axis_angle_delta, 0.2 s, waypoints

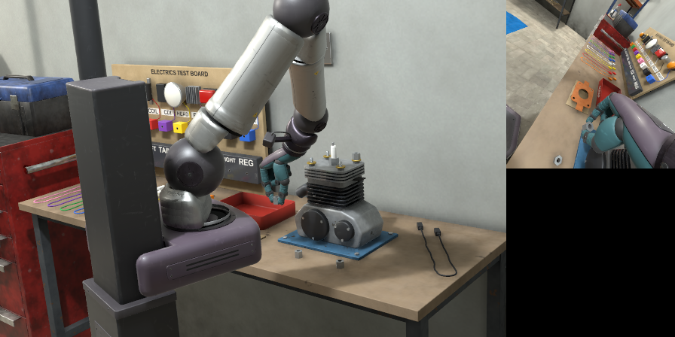R 358 182 938, -1 0 -100, -14 99 0, 6, tips 15 31 124, 16 59 125, 7 45 63, -10 43 56, -22 42 51. Base. Camera -523 -1169 1451, 50 82 -26, 84 -54 -7

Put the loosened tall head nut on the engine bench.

position: -0.1 0.0 -7.6; rotation: -0.01 -0.14 -0.99 4.5; gripper: 0.0; thumb: 0.1 0.6 -0.2; index: 0.1 -0.5 -0.1; middle: 0.0 0.0 0.0; ring: 0.0 0.0 0.1; little: 0.1 -0.1 0.1
base: 0.0 0.0 0.0
